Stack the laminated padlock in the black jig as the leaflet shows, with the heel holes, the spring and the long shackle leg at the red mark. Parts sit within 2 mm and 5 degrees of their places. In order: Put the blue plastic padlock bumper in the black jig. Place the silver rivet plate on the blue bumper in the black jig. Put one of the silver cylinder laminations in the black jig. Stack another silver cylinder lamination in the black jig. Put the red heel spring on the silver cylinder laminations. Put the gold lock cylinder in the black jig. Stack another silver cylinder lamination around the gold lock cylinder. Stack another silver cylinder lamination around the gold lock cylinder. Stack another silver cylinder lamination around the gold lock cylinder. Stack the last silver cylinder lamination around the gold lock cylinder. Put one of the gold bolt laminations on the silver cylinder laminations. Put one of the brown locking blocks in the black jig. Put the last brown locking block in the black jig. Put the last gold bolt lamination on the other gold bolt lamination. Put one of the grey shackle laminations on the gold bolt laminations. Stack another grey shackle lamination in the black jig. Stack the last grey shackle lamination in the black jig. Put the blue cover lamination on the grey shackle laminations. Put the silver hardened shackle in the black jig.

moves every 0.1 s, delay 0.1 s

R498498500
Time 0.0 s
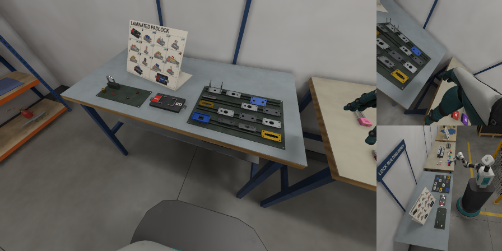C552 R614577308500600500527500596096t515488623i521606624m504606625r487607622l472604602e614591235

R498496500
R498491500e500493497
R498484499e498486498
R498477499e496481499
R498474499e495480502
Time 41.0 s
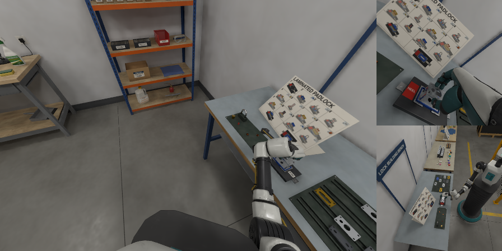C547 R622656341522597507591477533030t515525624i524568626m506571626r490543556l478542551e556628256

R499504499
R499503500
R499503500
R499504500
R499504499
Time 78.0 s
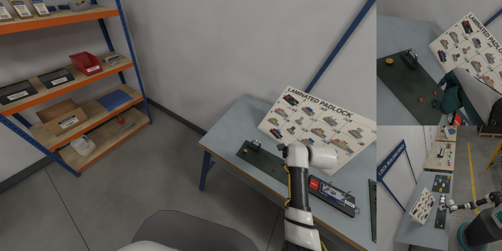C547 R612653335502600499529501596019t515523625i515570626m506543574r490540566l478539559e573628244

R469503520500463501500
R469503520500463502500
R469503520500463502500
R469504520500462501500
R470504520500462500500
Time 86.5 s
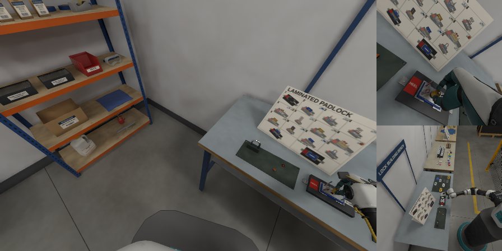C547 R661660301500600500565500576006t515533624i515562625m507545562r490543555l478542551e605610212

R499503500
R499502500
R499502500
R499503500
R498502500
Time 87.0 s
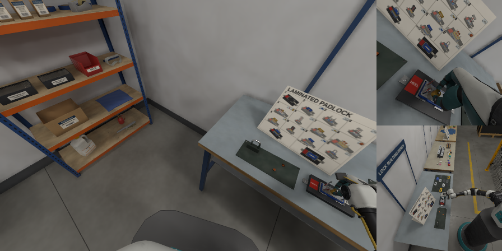C547 R661662301500600500565500576006t515533624i515562625m507545562r490543555l478542551e604611213

hold
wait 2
Rt501507498i501493498
R499497500t500499500i500499500
Rt500498500i500502500
R499496500t500496500i500504500
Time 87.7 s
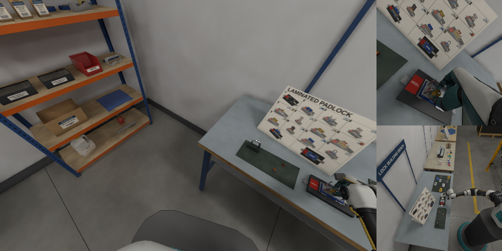C547 R661663301500600500565500576009t515531625i515564626m507545562r490543555l478542551e603611213

R499496500t500493500i500507500m500500502r500499502l500499501
R499495500t500494500i500505500m500499507r500496504l501497503
R499490500t500497500i500502500m500498508r500499505l500499504
R499482500m500499507r500499503l500499503
R499473500m499500505r500501504l500501504
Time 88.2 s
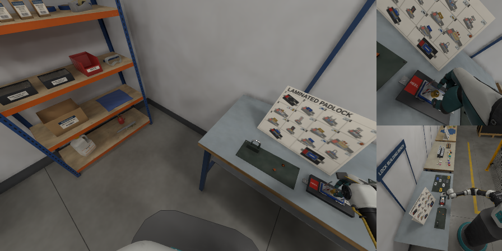C547 R661659301500600500565500576017t514525625i515570626m507543570r490541560l478540555e605609212

R499468500m500500502r500500504
R499470500m500500502l500500502
R498477500r500500502l500500501
R498488500
R499495500r500499501l501500501
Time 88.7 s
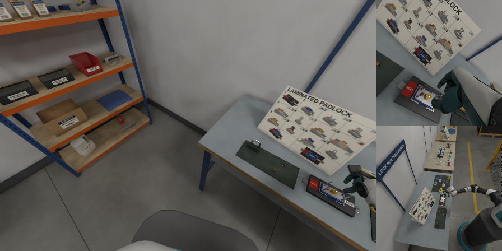C547 R661647301500600500565500576017t514525625i515570626m507543574r490541565l478540558e611601209

Rr500499501
Rl500499501
Rl500499501
R499498500
B499498501
B498495502
B496492502
B495490503
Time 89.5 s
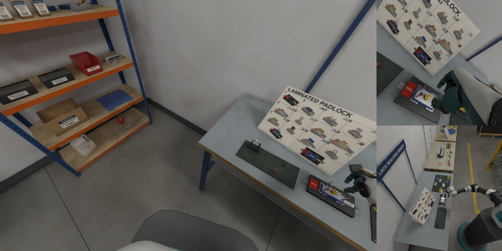C547 R662647301500600500565500576017t514525625i515569626m507543574r490540566l478539560e612601208

B494488504
B493486504
B492483505
B491481506
B489479507
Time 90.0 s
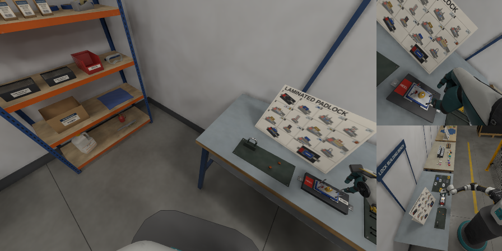C547 R662647301500600500565500576017t514525625i515569626m507543574r490540566l478539560e612601208

B488476507
B488474508
B487473508
B486471509
B485469509
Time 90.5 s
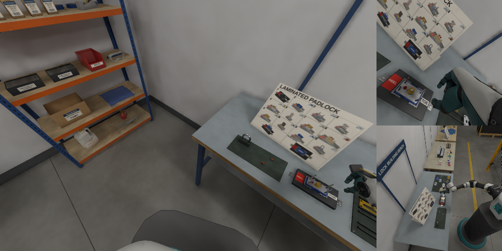C547 R662647301500600500565500576017t514525625i515569626m507543574r490540566l478539560e611601209

B484467510
B484466511
B483465511
B483464511
B482463511
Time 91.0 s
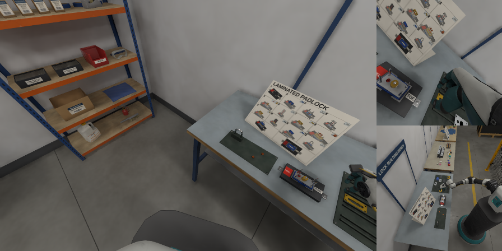C547 R662647301500600500565500576017t514525625i515569626m507543574r490540566l478539560e613601208

B482462512
B481460512
B481460512
B481460512
B481460513
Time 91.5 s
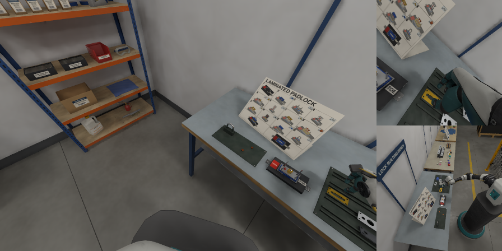C547 R661647301500600500565500576017t514525625i515569626m507543574r490540566l478539560e613601208

B481459513
B481460512
B480460512
B481461512
B481461512
